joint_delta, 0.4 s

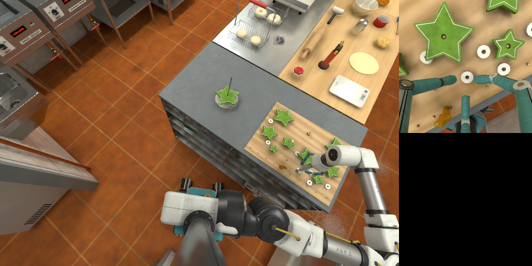R joints 109 110 -112 113 -98 87 6, 283 -517 62, 1 0 -100, -100 3 -1, 35, tips 0 -24 200, 20 12 199, -21 12 199. Torso joints 410. Base. Camera 37 -5 1029, 36 6 -93, 14 -99 -1

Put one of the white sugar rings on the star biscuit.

R493506492495495491485501t500500500i500500500m500500500 B500500500
